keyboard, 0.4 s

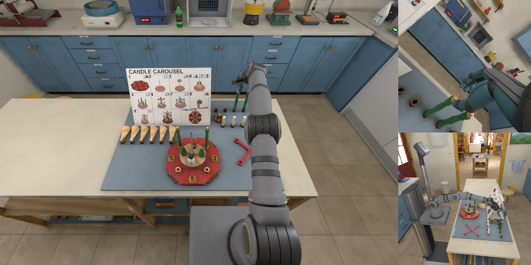R 211 540 731, -1 99 14, 0 -14 99, 28, tips 12 19 104, 20 60 105, 6 60 105. Base. Head 0 52. Camera 722, 0 78 62, 100 0 0

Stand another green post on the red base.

> d1 f22 x14 thumb 0 6 0 index 0 -7 0 middle 0 -7 0
